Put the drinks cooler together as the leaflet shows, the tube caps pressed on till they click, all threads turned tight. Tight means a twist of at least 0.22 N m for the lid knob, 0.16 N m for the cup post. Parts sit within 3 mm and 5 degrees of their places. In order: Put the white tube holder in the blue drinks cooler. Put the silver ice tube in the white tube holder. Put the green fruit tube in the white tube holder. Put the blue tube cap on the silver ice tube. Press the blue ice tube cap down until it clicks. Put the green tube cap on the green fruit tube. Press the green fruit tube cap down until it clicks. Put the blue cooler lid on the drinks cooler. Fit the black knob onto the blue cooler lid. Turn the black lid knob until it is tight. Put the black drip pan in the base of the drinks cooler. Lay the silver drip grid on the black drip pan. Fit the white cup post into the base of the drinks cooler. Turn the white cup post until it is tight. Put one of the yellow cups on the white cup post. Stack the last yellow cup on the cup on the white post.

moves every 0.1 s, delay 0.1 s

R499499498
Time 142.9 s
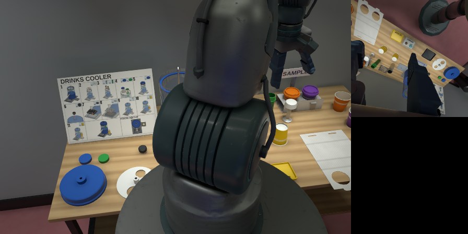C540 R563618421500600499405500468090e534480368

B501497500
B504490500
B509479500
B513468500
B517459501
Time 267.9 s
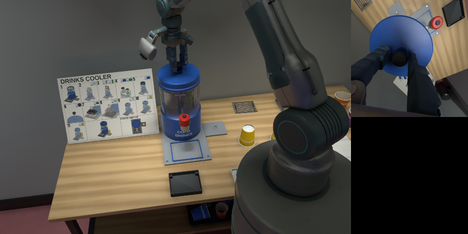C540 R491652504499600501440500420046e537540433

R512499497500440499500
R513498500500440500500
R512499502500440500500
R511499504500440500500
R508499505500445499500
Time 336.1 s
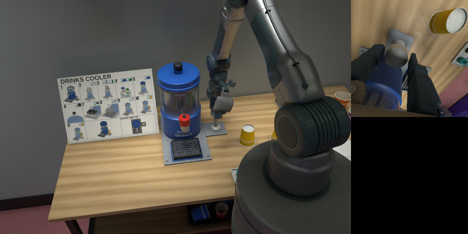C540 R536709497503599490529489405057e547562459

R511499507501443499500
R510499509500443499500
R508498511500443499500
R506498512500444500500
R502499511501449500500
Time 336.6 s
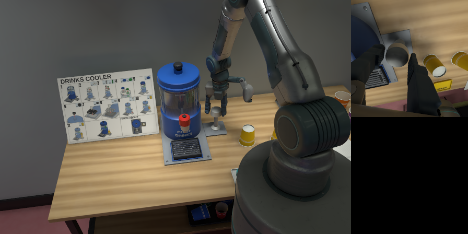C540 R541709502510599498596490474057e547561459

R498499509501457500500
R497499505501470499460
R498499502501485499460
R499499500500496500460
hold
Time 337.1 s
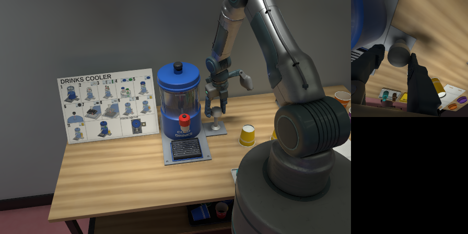C540 R540709506510599504595489528051e547561459

R500499499500501500490
R500499500500501500490
R500499497500514501490
R500499492500536501500
R499499488500555501500
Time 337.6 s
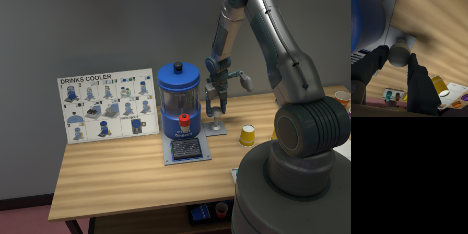C540 R540709505511599502598489516048e547561459

R496499487500562501500
R494499488500563501500
R492499490500563501500
R491499492500563501500
R490499494500563501500
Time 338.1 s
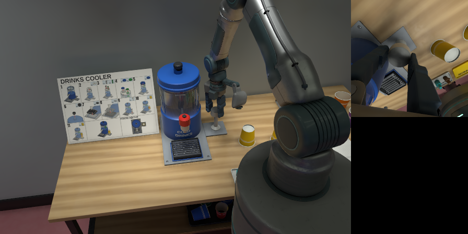C540 R537709499508599492562489422048e546562459

R489499496501563501500
R489499499501563501500
R491499500501559501500
R493499501501549501500
R497499500501534501510
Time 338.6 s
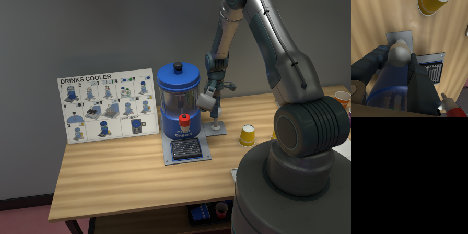C540 R531709499497599489464489407048e547563459

R500499498500517500509
R502499497500506500500
hold
hold
hold
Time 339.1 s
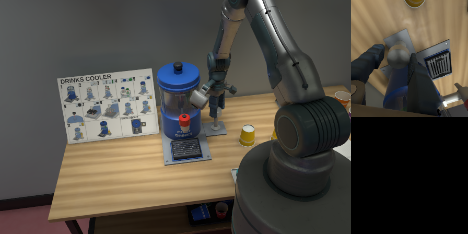C540 R530709499495599491445489417057e548562459

R501499497500494500500
R502498494500483500500
R505498493500469500500
R509499494501456500500
R513499496501447499500
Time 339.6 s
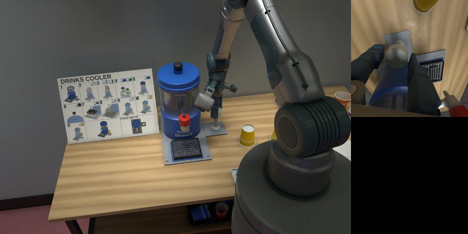C540 R532709498498599489472489405057e547562459

R514499499500443499500
R514498502500443499500
R513499505500443499500
R512498507500443499500
R510499508500443499500
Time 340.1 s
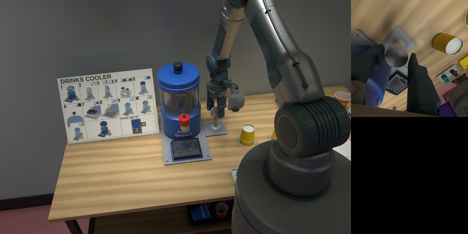C540 R538709499507599492564490424057e547561459

R508499511501444500500
R505499512501444500500
R502498511500448499500
R498499509500456499500
R497499506501470500460
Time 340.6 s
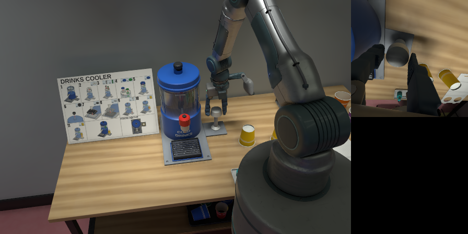C540 R541709504510599501599490509057e548561459

R498499502501486500460
R499498500501497500460
R500499499500501500460
R500499499500501500490
R500499499500500500490
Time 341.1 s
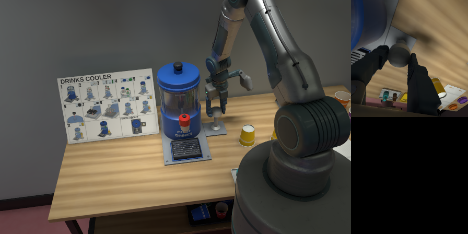C540 R540709506510599503596490527048e547561459

R500499496500513500490
R500499491500536500500
R499499488500555500500
R497499487500561501500
R494499488500562501500
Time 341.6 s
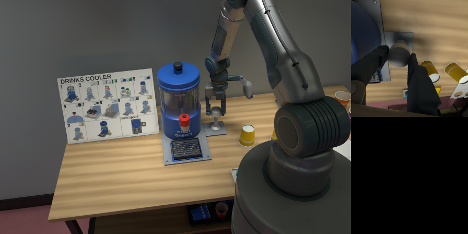C540 R540709502511599498596489475048e547562459

R492499489500562501500
R491499491500562501500
R490499493500562501500
R489499496500563501500
R489499498500563501500
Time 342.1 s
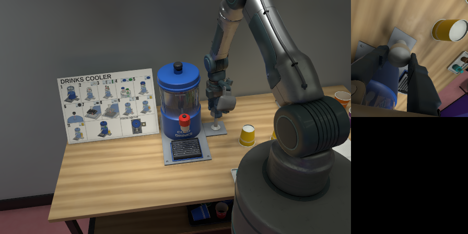C540 R535709498504599490523489403048e546562459

R490499500501558501500
R493499501501548501500
R496499500501533501500
R500499499501516501500
R502499497500505500500
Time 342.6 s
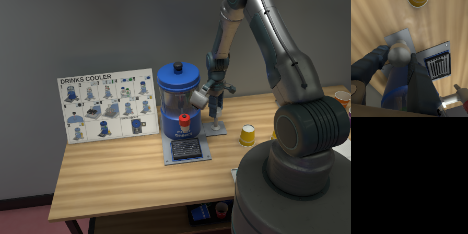C540 R530709500495599491446489416048e547562459

hold
hold
R502499496500500499510
R502499496500500499509
hold
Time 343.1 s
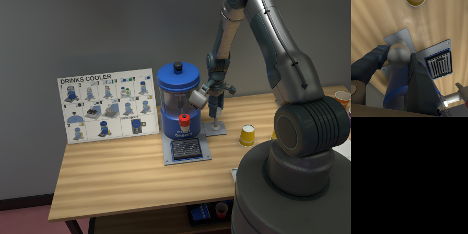C540 R530710499495599491445490417057e547562459

hold
R500499500500498500500
R502499496500489500500
R504498493500477500500
R507498493500462500500
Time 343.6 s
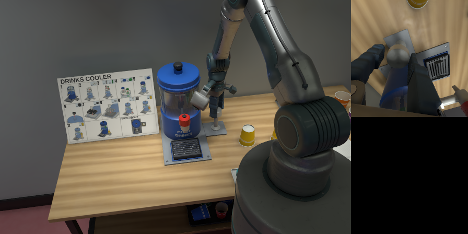C540 R531709498496599490453490412057e547562459

R511498495500450500500
R514499498500444499500
R515499500500443499500
R513499503500443499500
R512499505500444499500
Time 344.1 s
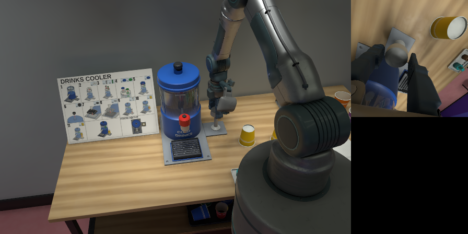C540 R537709498505599491539490409057e547562459

R511499508500444499500
R509499510500443500500
R507499512501443500500
R504498512501445500500
R500498510501452499500
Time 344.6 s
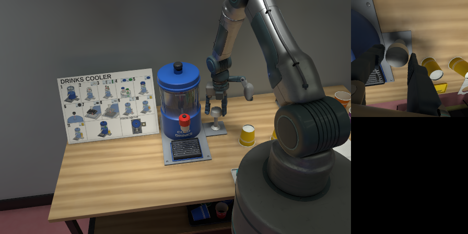C540 R541710503510599499598490483057e548562459

R497499508501463499460
R497499504501479500460
R499499501500492500460
R500499499500499500490
R500499498500504500490
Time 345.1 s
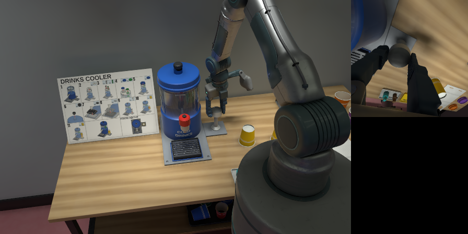C540 R540710506510599503595490528048e547562459

R500499494500525500490
R500499489500547500500
R498499487500560501500
R496499487500562501500
R493499488500562501500
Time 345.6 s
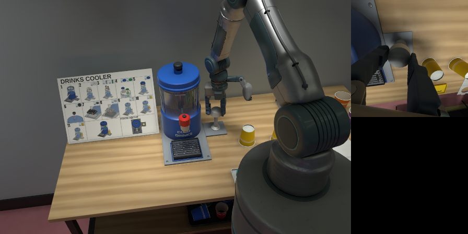C540 R539710502510599497593489464048e547562459

R492499490500562501500
R490499492500562501500
R489499494500562501500
R489499497500563501500
R489499499501561501500
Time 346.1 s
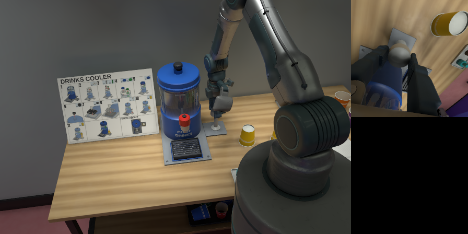C540 R534710499503599489512489401048e546562459

R491499501501553501500
R494499501501542501510
R498499499501525501509
R500499498
hold
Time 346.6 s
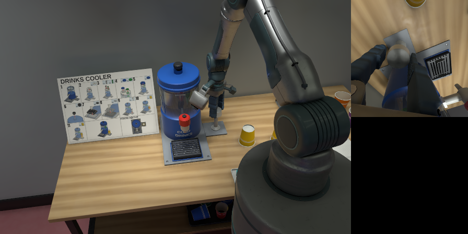C540 R530710499495599491445489417057e547563459

R500499499500498500500
R501499496500489500500
R503498494500477500500
R508498493500461500500
R512499495500450500500
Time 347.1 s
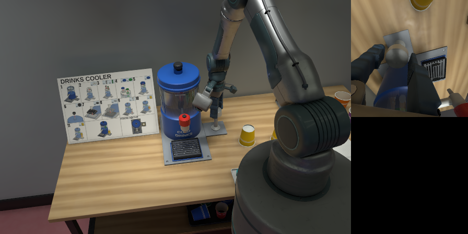C540 R531709498497599490463489408057e547562459

R514499498500444499500
R514499500501443499500
R513499503501443499500
R513499505500444499500
R511498508500443499500
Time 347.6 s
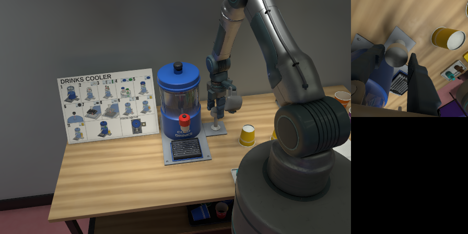C540 R538710498506599492556490418057e547562459

R509498510500443500500
R506498512500443500500
R504499512501445499500
R500499510501453499500
R497499507501463500460
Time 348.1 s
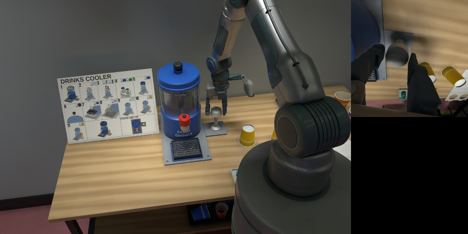C540 R541710504510599501599490502057e548562459

R497499504501479500460
R499499501501492500460
R500499499500499500460
R500499498500504500490
R500499494500524500490
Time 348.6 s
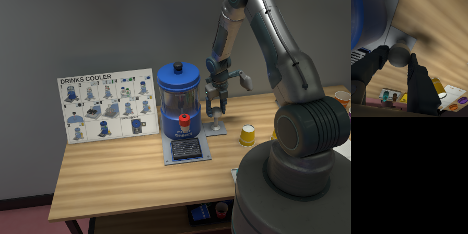C540 R540710506510599503596490527047e547562459

R500499489500547500490
R498499487500560500500
R496499487500562500500
R494499489500562501500
R492499490500563501500
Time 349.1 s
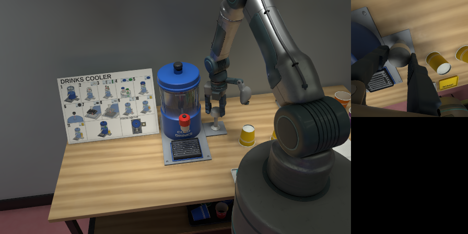C540 R539710501510599495583489446047e547562459

R490499492500563501500
R488499495500565501490
R488500497499565501490
R488500500500564502490
R490501501500555502500
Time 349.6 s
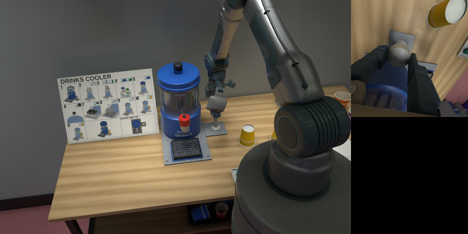C540 R533709498501599490493490401049e546562459

R492501502500544501500
R495501501500526501500
R498501499500513501500
hold
R501501497
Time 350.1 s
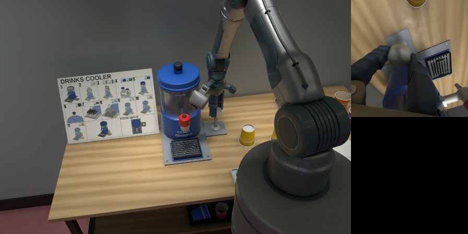C540 R530709500495600491446490416048e547562459

hold
hold
hold
R501501497499502500510
hold
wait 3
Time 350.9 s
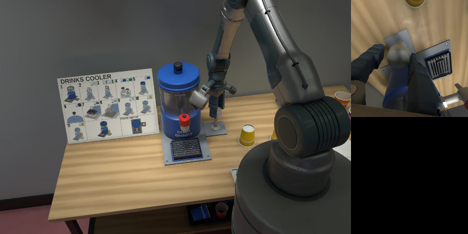C540 R530710499495599491445490417058e547562459

hold
R499498499
R499497497
R499490497
R499480497
R503476496
